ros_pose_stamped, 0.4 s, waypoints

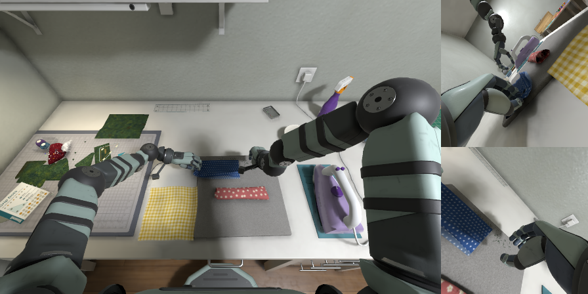R 526 -124 206, 9 9 -99, 100 -1 9, 30, tips 13 18 104, 18 61 105, 3 61 105, -10 61 102. L 536 102 144, 0 -52 -86, 0 86 -52, 0, tips 14 -37 102, 18 -48 105, 3 -47 104, -11 -44 102. Base. Head 0 52. Camera 131 1 816, 61 0 -79, 0 -100 0
right_pose: {position: {x: 0.5259, y: -0.1242, z: 0.2055}, orientation: {x: -0.709, y: -0.703, z: -0.061, w: 0.001}}
right_gripper: {position: 0.0301}
right_thumb: {thumb_x: 0.0125, thumb_y: 0.0182, thumb_z: 0.1041}
right_index: {index_x: 0.0177, index_y: 0.0609, index_z: 0.1052}
right_middle: {middle_x: 0.0033, middle_y: 0.0609, middle_z: 0.1052}
right_ring: {ring_x: -0.0104, ring_y: 0.0614, ring_z: 0.1021}
left_pose: {position: {x: 0.5359, y: 0.1019, z: 0.1436}, orientation: {x: -0.002, y: -0.963, z: 0.268, w: 0.001}}
left_gripper: {position: 0.0000}
left_thumb: {thumb_x: 0.0138, thumb_y: -0.0372, thumb_z: 0.1018}
left_index: {index_x: 0.0181, index_y: -0.0482, index_z: 0.1048}
left_middle: {middle_x: 0.0032, middle_y: -0.0468, middle_z: 0.1035}
left_ring: {ring_x: -0.0106, ring_y: -0.0441, ring_z: 0.1020}
base: {forward: 0.0000, left: 0.0000, turn_left: 0.000}
head: {pan: 0.001, tilt: 0.907}

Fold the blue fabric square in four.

right_pose: {position: {x: 0.5258, y: -0.1241, z: 0.2056}, orientation: {x: -0.709, y: -0.703, z: -0.061, w: 0.001}}
right_gripper: {position: 0.0306}
right_thumb: {thumb_x: 0.0126, thumb_y: 0.0181, thumb_z: 0.1041}
right_index: {index_x: 0.0177, index_y: 0.0602, index_z: 0.1052}
right_middle: {middle_x: 0.0033, middle_y: 0.0615, middle_z: 0.1051}
right_ring: {ring_x: -0.0103, ring_y: 0.0612, ring_z: 0.1021}
left_pose: {position: {x: 0.5363, y: 0.1100, z: 0.1494}, orientation: {x: -0.002, y: -0.966, z: 0.260, w: 0.001}}
left_thumb: {thumb_x: 0.0148, thumb_y: -0.0461, thumb_z: 0.0988}
left_index: {index_x: 0.0174, index_y: -0.0401, index_z: 0.1017}
left_middle: {middle_x: 0.0031, middle_y: -0.0438, middle_z: 0.1035}
left_ring: {ring_x: -0.0106, ring_y: -0.0431, ring_z: 0.1020}
base: {forward: 0.0000, left: -0.0001, turn_left: 0.000}
